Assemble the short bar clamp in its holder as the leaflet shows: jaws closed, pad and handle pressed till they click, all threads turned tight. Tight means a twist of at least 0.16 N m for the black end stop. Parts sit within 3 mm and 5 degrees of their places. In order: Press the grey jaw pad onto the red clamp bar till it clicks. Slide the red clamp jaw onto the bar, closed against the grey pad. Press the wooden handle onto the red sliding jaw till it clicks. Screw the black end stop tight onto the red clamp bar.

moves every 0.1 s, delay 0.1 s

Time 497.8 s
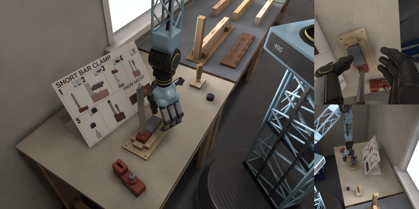C545 R504679413497600497558499419075t500450675i530548678m500548678r470548678e520495422

R508492465499519501500
R507492461499520502500
R500489453499525503500
R493487445500530503500
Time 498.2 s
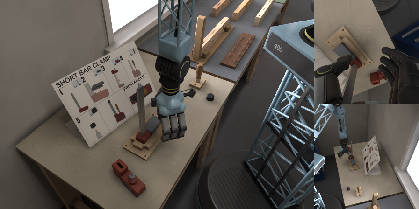C545 R507675397494600496531498405079t500447675i530550678m500550678r470550678e523491400

R481487444500532503500
R470487446500532503500
R461487452500532503500
R456490457500531503500
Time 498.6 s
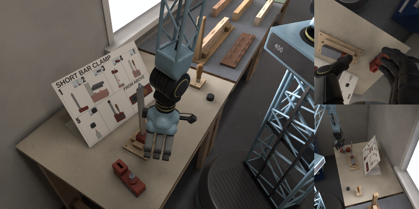C545 R497670374489599501483499401080t500447675i530550678m500550678r470550678e530488380

R455496461501530503500
R459504465502528503500
R469513474501523503500
R481520484501518503500
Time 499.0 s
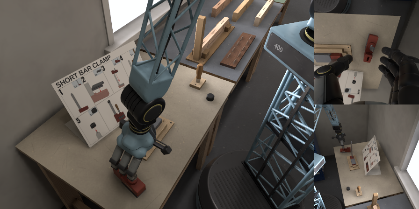C545 R480669358487599508443499418080t500447675i530550678m500550678r470550678e532492365

R491519495501511502500
R498513499501504501500
R500506501500501501500
R501503502
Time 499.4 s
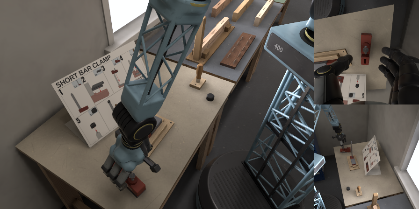C545 R476676355487599511432499427080t500447675i530550678m500550678r470550678e531501356

hold
hold
hold
R500506501t500504500i500496500m500496500r500496500
R500513500t500505500i500495500m500495500r500495500
